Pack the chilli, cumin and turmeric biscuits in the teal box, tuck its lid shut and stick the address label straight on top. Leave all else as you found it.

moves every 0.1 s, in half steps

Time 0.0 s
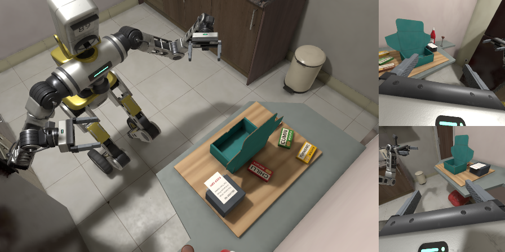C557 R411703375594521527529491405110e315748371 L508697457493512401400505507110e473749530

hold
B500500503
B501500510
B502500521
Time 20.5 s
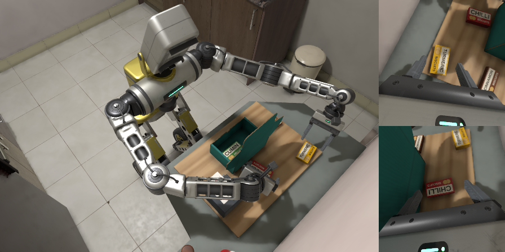C557 R562739349543571557579501439104e467703328 L614739378465582455421500561072e580713447

L492540489
L491544487
L493542488
L494532490
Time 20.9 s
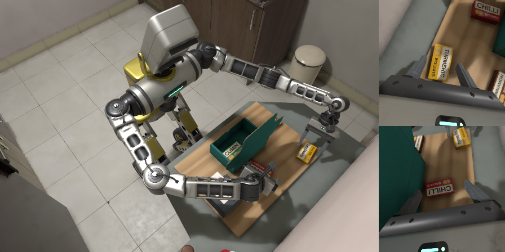C557 R562739349543571557579501439104e467703328 L613749375465582455421500561072e579717447

L496520494
hold
hold
L500500500500500500473
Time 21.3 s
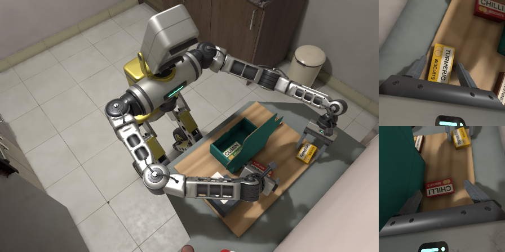C557 R562739349543571557579501439104e467703328 L612752374465582455421500561072e579718447

hold
hold
hold
L500498500
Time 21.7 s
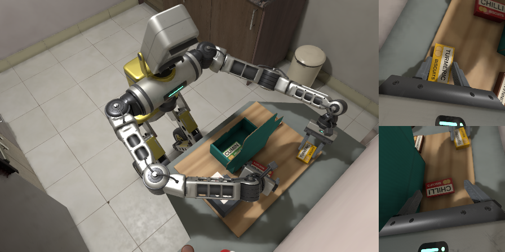C557 R562739349543571557579501439104e467703328 L612752374465582455421500561048e579718447

L501492503
L503482504
L506466507
L508454511
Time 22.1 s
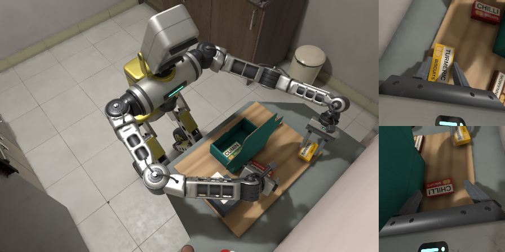C557 R562739349543571557579501439104e467703328 L613748375465582455421500561048e579717447

L510446511
L508448511
L505462509
L504478506
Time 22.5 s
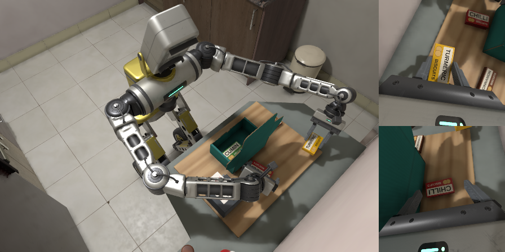C557 R562739349543571557579501439104e467703328 L614737377465582455421500561048e580711447

L503488504
L500496500
hold
hold
hold
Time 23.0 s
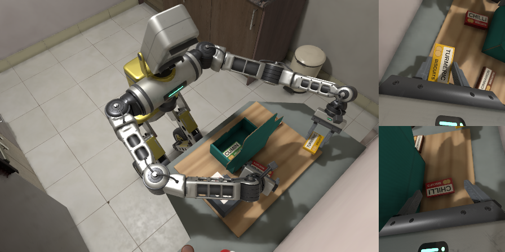C557 R562739349543571557579501439104e467703328 L615736378465582455421500561048e580710447

R501504503 L493492510
R501510507 L484480524497502501500
R499520515 L473460543494502504500
R498528519 L460446556493500506500
